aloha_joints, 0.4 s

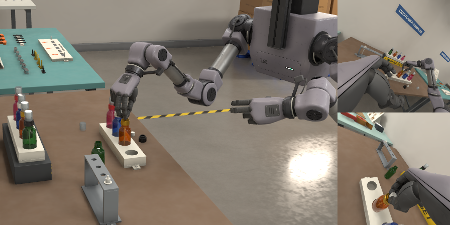R joints 47 -9 84 3 -94 -14, 675 -170 139, 5 0 -100, 94 34 5, 4, tips 15 37 123, 21 57 125, 5 55 124, -12 43 56, -28 40 51. L joints 25 42 115 100 -71 44, 504 202 252, -26 -90 -34, -96 28 0, 63, tips 15 -8 124, 24 -85 125, 5 -85 125, -11 -41 66, -27 -38 59. Torso joints 388. Base. Camera 1725 1181 787, -64 -69 -35, -75 66 5
[0.441, 0.733, 2.011, 1.753, -1.243, 0.773, 0.65, 0.015, -0.008, 0.124, 0.024, -0.085, 0.125, 0.005, -0.085, 0.125, -0.011, -0.041, 0.066, -0.027, -0.038, 0.059, 0.828, -0.163, 1.473, 0.045, -1.635, -0.253, 0.04, 0.015, 0.037, 0.123, 0.021, 0.057, 0.125, 0.005, 0.055, 0.124, -0.012, 0.043, 0.056, -0.028, 0.040, 0.051, 0.388, 0.000, 0.000, 0.000]

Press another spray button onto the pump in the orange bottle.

[0.444, 0.733, 2.011, 1.753, -1.244, 0.776, 0.66, 0.015, -0.009, 0.124, 0.024, -0.086, 0.125, 0.005, -0.086, 0.125, -0.012, -0.041, 0.065, -0.027, -0.038, 0.059, 0.866, -0.157, 1.430, 0.053, -1.654, -0.244, 0.00, 0.023, 0.084, 0.091, 0.019, 0.030, 0.111, 0.005, 0.030, 0.109, -0.012, 0.043, 0.056, -0.028, 0.041, 0.051, 0.387, 0.000, 0.000, 0.000]
